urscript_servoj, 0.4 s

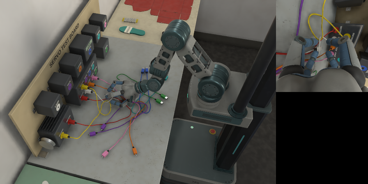R joints -80 90 39 137 -21 -51 20, 559 170 869, 84 9 -53, 44 -67 60, 43, tips 0 -31 158, 32 0 158, 0 31 158, -31 0 158. Torso joints 592. Base. Camera 223 992 1932, 15 -63 -76, -97 -24 1
servoj([-1.3994, 1.5702, 0.6758, 2.3863, -0.3668, -0.8830, 0.3555])
rq_move(186)
set_thumb([0.000, -0.031, 0.158])
set_index([0.032, 0.000, 0.158])
set_middle([0.000, 0.031, 0.158])
set_ring([-0.031, 0.000, 0.158])
set_torso([0.592])
set_base([0.000, 0.000, 0.0000])

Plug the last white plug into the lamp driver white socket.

servoj([-1.4227, 1.4506, 0.6420, 2.3726, -0.0483, -0.8867, 0.7256])
set_thumb([0.000, -0.032, 0.158])
set_middle([0.000, 0.030, 0.157])
set_ring([-0.032, 0.000, 0.158])
set_torso([0.587])
